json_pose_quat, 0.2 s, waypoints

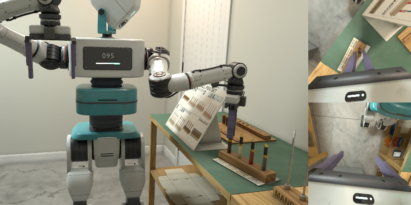R 350 -200 351, 0 0 -100, 0 100 0, 128. L 359 480 118, 0 0 -100, -81 58 0, 24. Base. Camera 1437 -66 486, -96 20 -21, 20 98 3
{"right": {"position": [0.350, -0.200, 0.351], "rotation": [0.000, 0.000, -1.000, 0.000], "gripper": 0.128}, "left": {"position": [0.359, 0.480, 0.118], "rotation": [0.001, 0.456, -0.890, 0.002], "gripper": 0.024}, "base": [0.000, 0.000, 0.000]}

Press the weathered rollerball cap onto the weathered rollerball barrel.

{"left": {"position": [0.360, 0.480, 0.147], "rotation": [0.000, 0.472, -0.881, 0.001]}}
